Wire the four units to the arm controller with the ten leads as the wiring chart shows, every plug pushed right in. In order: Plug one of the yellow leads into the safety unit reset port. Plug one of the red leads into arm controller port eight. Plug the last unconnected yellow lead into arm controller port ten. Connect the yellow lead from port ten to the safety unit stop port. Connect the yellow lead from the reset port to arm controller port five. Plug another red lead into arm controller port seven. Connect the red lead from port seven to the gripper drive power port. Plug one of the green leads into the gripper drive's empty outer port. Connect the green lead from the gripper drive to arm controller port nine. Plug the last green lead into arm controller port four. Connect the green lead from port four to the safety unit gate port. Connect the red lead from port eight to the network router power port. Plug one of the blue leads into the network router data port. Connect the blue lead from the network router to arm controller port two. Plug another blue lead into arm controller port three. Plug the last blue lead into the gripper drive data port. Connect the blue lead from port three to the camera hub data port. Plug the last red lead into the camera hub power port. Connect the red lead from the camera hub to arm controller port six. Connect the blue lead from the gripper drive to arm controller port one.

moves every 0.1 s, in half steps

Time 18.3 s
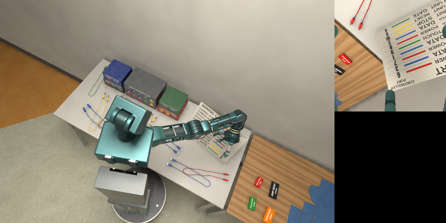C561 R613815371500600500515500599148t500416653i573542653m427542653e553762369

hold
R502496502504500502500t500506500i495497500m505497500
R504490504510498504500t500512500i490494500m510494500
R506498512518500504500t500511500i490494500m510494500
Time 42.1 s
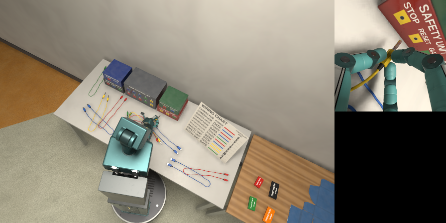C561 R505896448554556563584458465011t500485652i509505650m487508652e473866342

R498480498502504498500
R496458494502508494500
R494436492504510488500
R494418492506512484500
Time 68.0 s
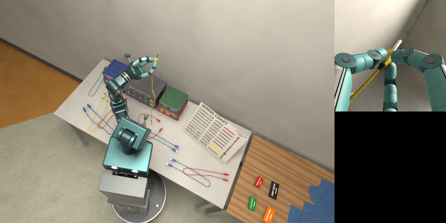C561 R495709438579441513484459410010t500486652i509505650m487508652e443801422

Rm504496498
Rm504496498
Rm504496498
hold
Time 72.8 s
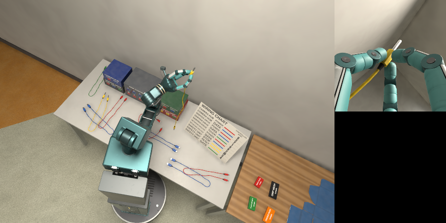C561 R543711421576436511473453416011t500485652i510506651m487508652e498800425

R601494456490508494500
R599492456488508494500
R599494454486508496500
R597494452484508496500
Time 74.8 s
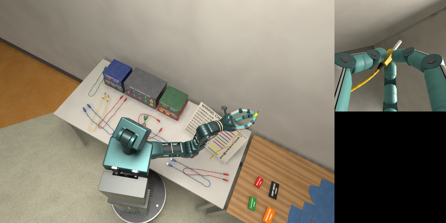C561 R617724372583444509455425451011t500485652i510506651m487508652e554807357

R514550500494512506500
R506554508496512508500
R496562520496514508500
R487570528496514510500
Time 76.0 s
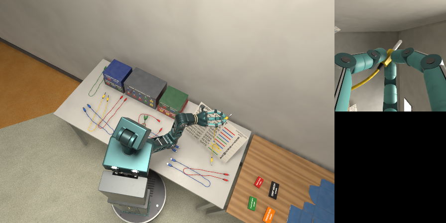C561 R598771393595469494469413461010t500485652i509505650m487508652e526838381

R439576543506496518500i498499499m506496497
R441576545506494518500m506497497
R443576549504490516500m506496497
R445576551504486516500i501500500m505497497
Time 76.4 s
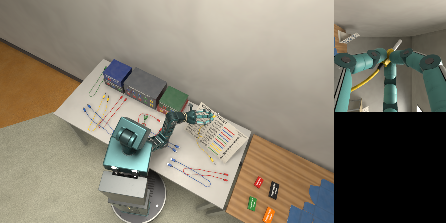C561 R584790404598482499484412455008t500486652i507504649m487507652e512847383

R447576553504484518500t500503499i503502502m503498499
R449576555504480518500
R453574555504478518500i502501501
R453576555504476520500
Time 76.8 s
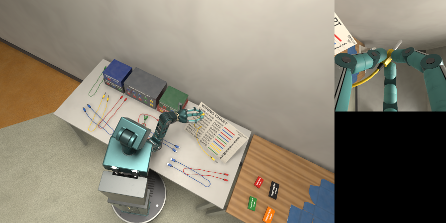C561 R573807416599496514503413451011t500486652i509505651m486508653e501854379

R453578555502476520500
R453578551502474520500
R449580545504474522500
R447580539505474524500
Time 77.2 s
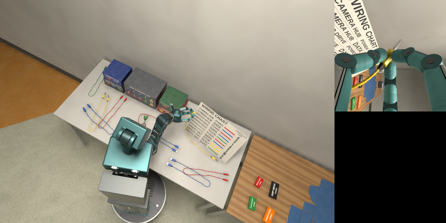C561 R562825428594511532526416451010t500486652i509505651m486508653e493859372

R443582533503476526500
R439580527503476526500m505497497
R434580519503476528500
R432578512501478528500
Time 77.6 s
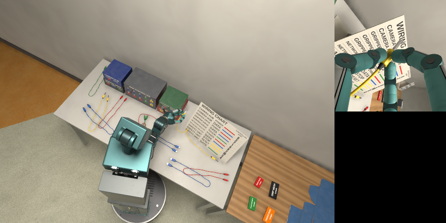C561 R548843433583528547550425457010t500486652i509505651m487508652e485863363

R430576504499480528500m504498498
R428576500499480528500i499500500
R426576496499480528500t500504498i499499499m505497497
R426576492497478526500t500503499i501500500m504498498
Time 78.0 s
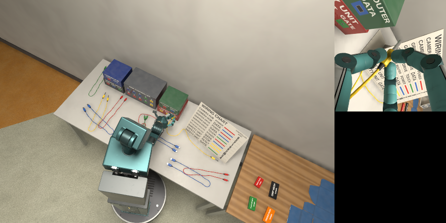C561 R531861433568544558570437466010t500486652i509505650m487508652e478865352

R430578494495478526500
R436582501495478528500
R448586513499476528500
R462586523503478526500
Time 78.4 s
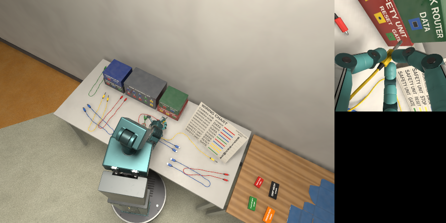C561 R519877434550556566584450479011t500485652i510506650m487508652e473866344

R483574528504484520500t500503498i499499500m505498498
R499560534504490514500t500504498i498499499m505497498
R511550536t500505498i497498499m506497498
R517544536m507496497
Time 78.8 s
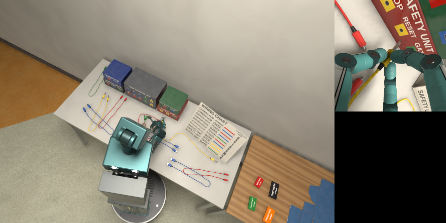C561 R518892442538559571590460485009t500486652i508505650m487508653e474866346

R519534534i498499499
R517522528
R508512516
Ri501500500m506497497
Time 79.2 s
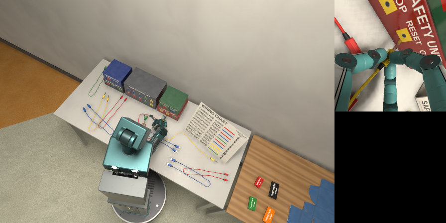C561 R520896447538559571590460485008t500486652i507504649m487508653e477865350

Rt500503498i503501501m504498498
hold
R502500500m505498498
R506498510t500504498i499500500m506497497
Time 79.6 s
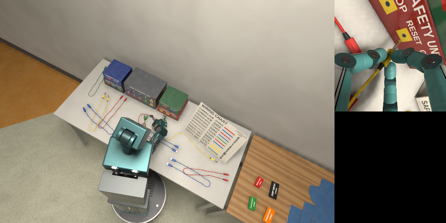C561 R521896447538559571590460485010t500485652i509505650m487508653e477865350

R510498518498498502500
R508498516
R506500512
R504500510
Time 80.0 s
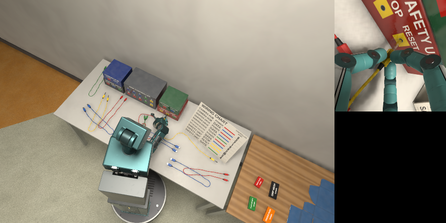C561 R522896451537560571591460486009t500486652i508504650m487507652e480865354

R504500508
R504500508
R504500508
R504500508
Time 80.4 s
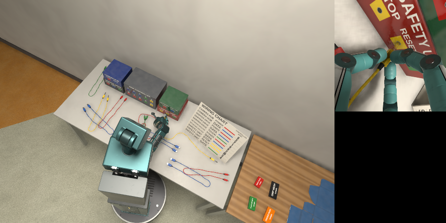C561 R523896452537560571591460486009t500486652i508504650m487507652e481865355

R504500508
R504500508
R504500510
Rt500506498i498499499m507496497
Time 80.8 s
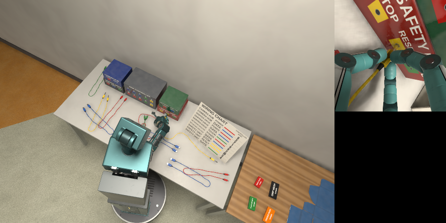C561 R524896454537560571591460486009t500486652i508504650m487507652e482865357

Ri497498498m508496496
Ri499499499m507497497
Rt500506497i498499499m508496496
Rt500508496i498499499m510495495
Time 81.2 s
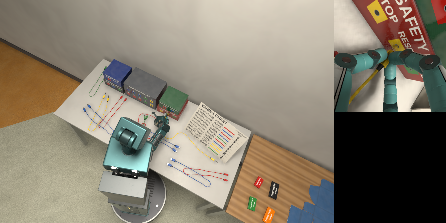C561 R524896454537560571591460486007t500486652i505503648m487507652e482864357

Ri497498498m511494494
R500500500t500506497i498499499m509495496
Rt500502499i501500500m503498499
Rt500499500i502501501m499500500
Rt500498500i503502501m499501500
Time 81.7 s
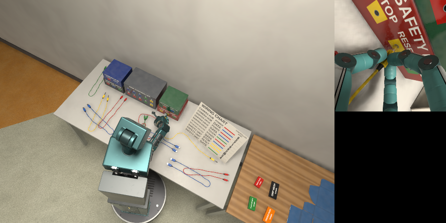C561 R524896454537560571591460486007t500485652i504502647m487508653e482864357

Rt500498500i504502501m498501500
Rt500498500
hold
hold
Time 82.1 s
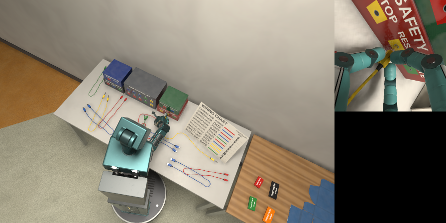C561 R524896454537560571591460486012t500483652i508504648m485509653e482864357

R500500498502500498500i504502502
R496502494510500494500i506503503
R494504488520500490500t500499500i506504503
R492502484524502487500m499500500
